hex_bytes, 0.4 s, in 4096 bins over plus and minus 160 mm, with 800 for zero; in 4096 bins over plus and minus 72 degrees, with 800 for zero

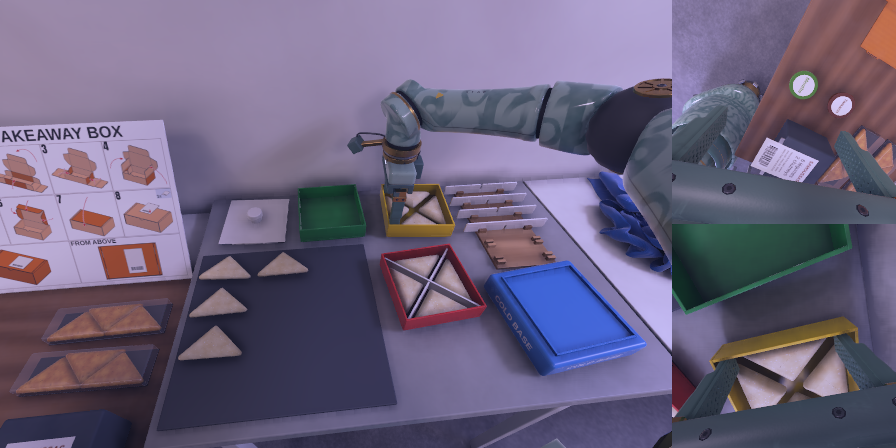R 120 433 485, 0 100 0, 1 0 100, 97. L -463 316 -68, 1 100 -1, -35 1 94, 110. Base. Head -21 46. Camera 471, 0 71 70, 100 0 0

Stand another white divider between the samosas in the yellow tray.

74D8006A98017FF7F97B0800800800800800800000800800800800800
